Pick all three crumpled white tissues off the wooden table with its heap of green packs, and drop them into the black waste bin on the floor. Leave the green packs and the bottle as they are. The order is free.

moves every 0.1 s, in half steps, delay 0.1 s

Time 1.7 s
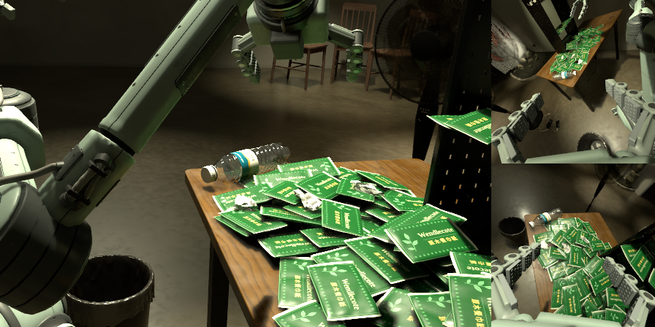C520 R524536421526563573596487477116e460559341 L401527525580544459446524420116e308573557

hold
R502504501499500502500
R507522508496500507500e515510506
R517550520491500513500e534520518 Le500500500
R527576534485502519500e552526530 Le500498500
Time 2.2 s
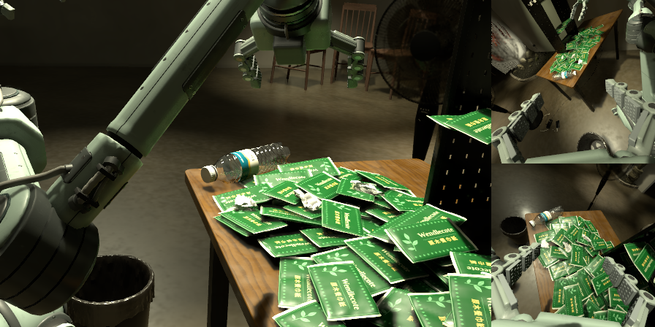C520 R525542423523566571597492477116e464561343 L400527525580544459446524420116e308573557

R528594546476502524500e566530541
R525600556469502525500e576524553
R522594561464504522500e581516565
R516580560460506515500e574508566
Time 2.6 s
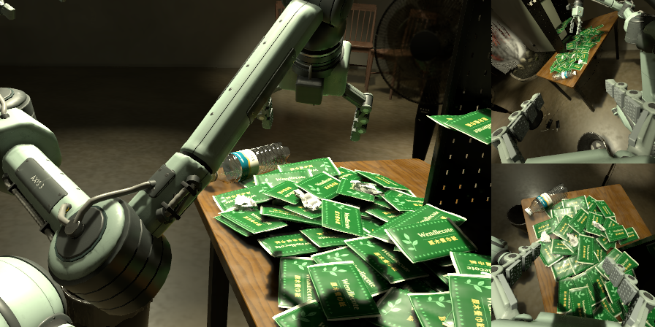C520 R531563435510583555597504475116e480566354 L401527525580544459446524420116e307573557

R512562551462506507500e562500562
R509542539467506503500e549494553
R507524526476504499500e535492541
R504510513488502498500
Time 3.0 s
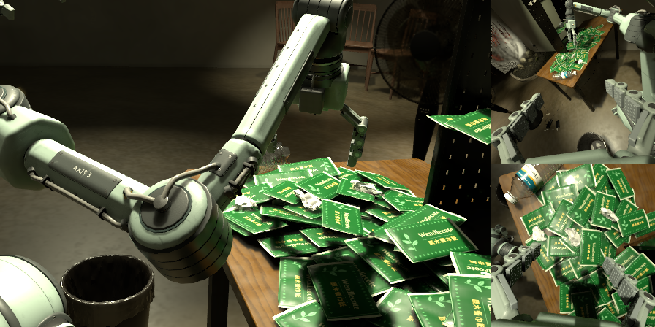C520 R533573444509594532596501471116e491565366 L401528525580544459446524420116e307573557

hold
R500502500
R500500500500500500500
R500500500
R502504501500500500461
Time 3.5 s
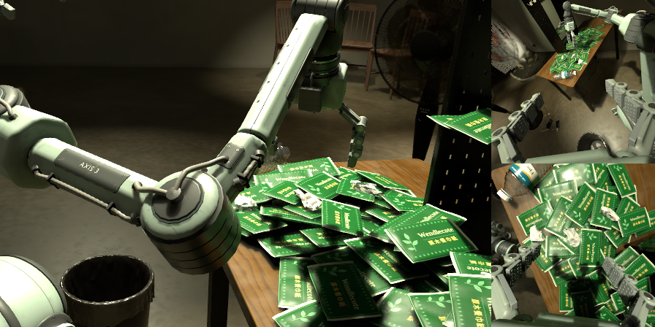C520 R534573444510595530595500470116e492565366 L401527525580544459446524420116e307573557

R503522506
R504542513
R505556516
R506560519
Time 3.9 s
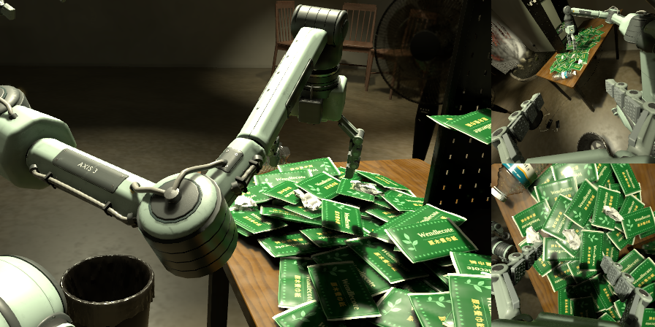C520 R535582447509595530595500470100e491565365 L401527525580544459446524420116e307573557

R504556518
R504548513
R503536511
R503524508
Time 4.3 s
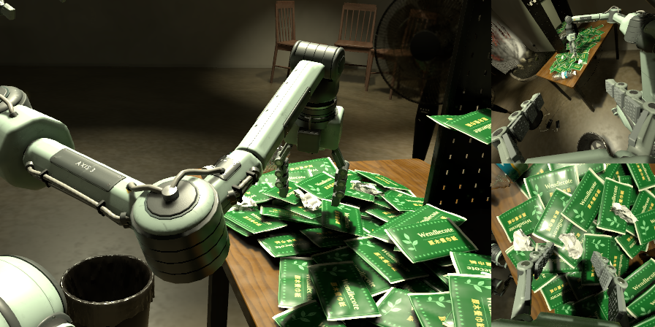C520 R536592450509595530595500470077e489565363 L401527525580544459446524420116e307573557

R500512504
hold
hold
R501498498500502500460
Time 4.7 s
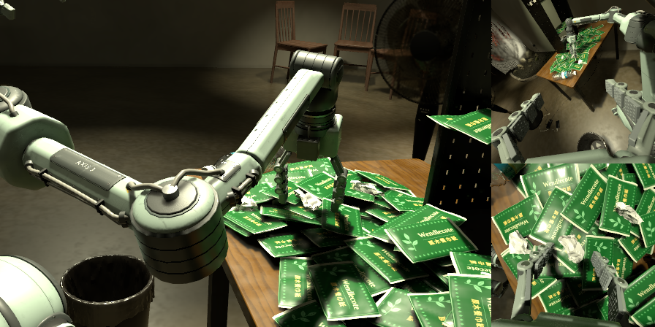C520 R536594451510595531595500470077e489565363 L401527525580544459446524420116e307573557

R501498498500502500460
R500500500500500500460
hold
R500500500500500500460
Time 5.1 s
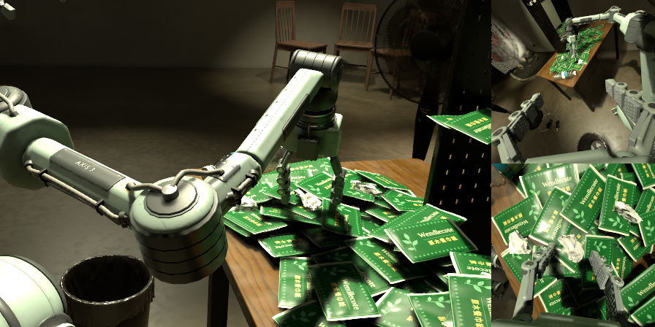C520 R536594451510595531595500470058e489565363 L401527525580544459446524420116e307573557

R500500500500500500460
R500500500500500500467
hold
R500500500500500500493
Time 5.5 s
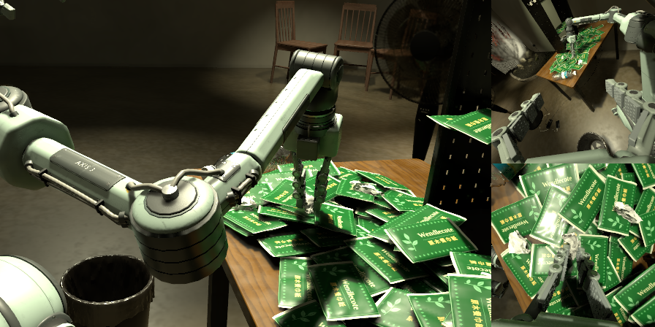C520 R536594451510595531595500470011e489565363 L401527525580544459446524420116e307573557

R500500500500500500494
R500498500500500500505
R500484500500500500505e505506507
R499468502
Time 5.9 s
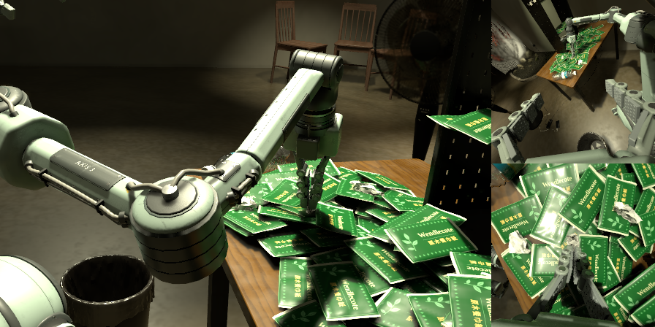C520 R536592451510595531595500470002e490566364 L401527525580544459446524420116e307573557

R499454502
R497444505
R491438513
R483440520
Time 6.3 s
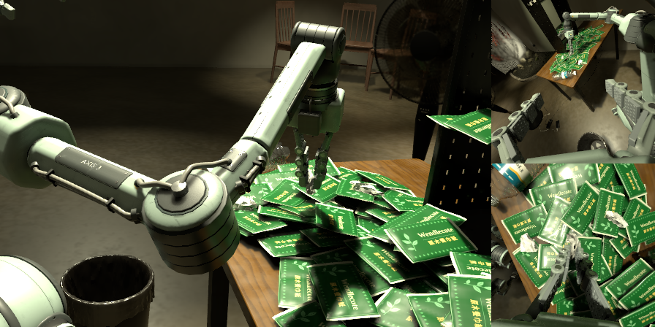C520 R535581452510595531595500470011e493564368 L401527525580544459446524420116e307573557

R478452525
R479466523
R488482514
hold
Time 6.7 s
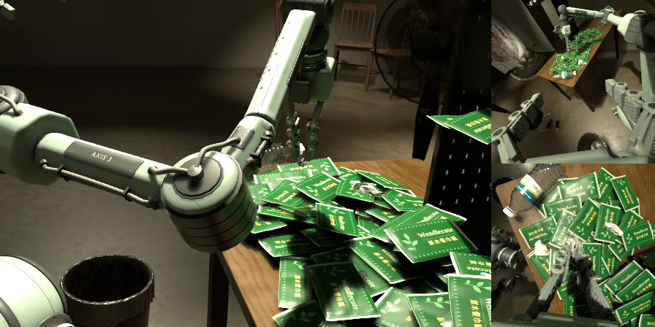C520 R531573457510595530595500470011e496561372 L401527525580544459446524420116e307573557

hold
hold
hold
R481500519
R459500540500498500500
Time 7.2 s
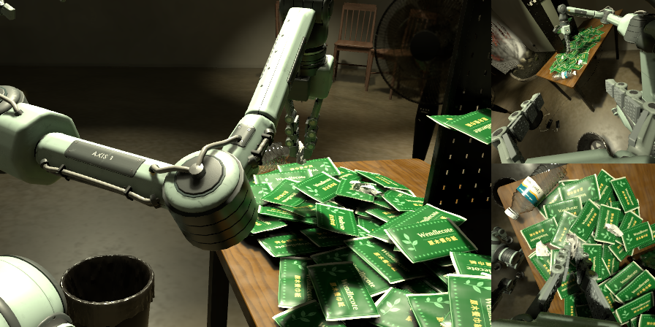C520 R529573458510595531595500470011e497561373 L401527525580544459446524420116e307573557

R444500556
R436500566503498499500
R431500572503496499500
R428502573502496501500
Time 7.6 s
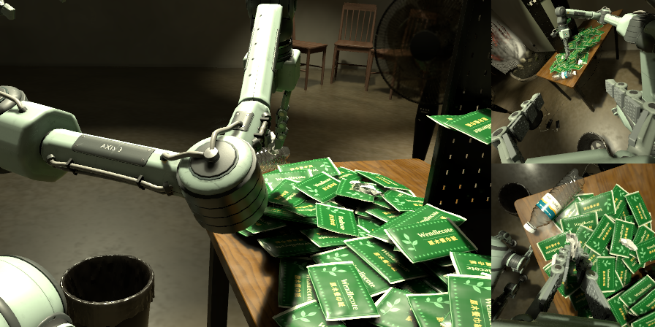C520 R515573472510594531596499472011e500558380 L401527525580544459446524420116e307573557

R425506574504498502500
R425510574504498502500
R428512573502496501500e519474555
R428516573503496499500
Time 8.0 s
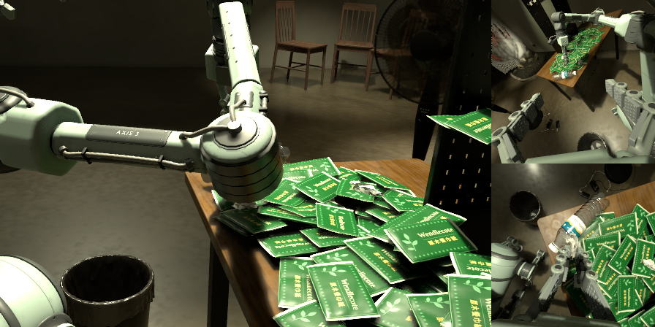C520 R499575488509594533596500474011e505553392 L401527525580544459446525420116e307573557

R428518573
R428524573504498502500
R431528572504496502500
R432532570
